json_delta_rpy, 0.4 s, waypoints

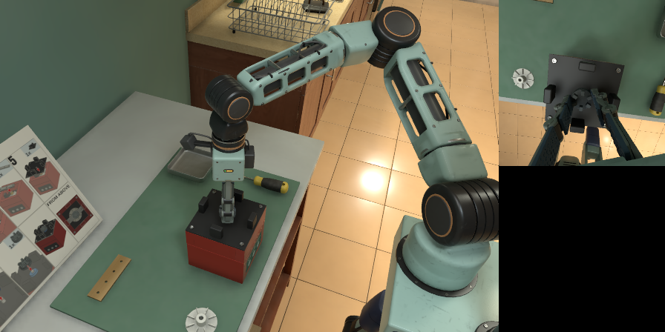R 464 7 177, 0 0 -100, 41 -91 0, 37. Base. Camera 223 575 855, 24 -70 -67, -93 -36 5

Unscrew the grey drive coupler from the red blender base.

{"arm": {"rotation": {"roll": 0.0, "pitch": 0.0, "yaw": -11.9}, "grip": 0.34}}
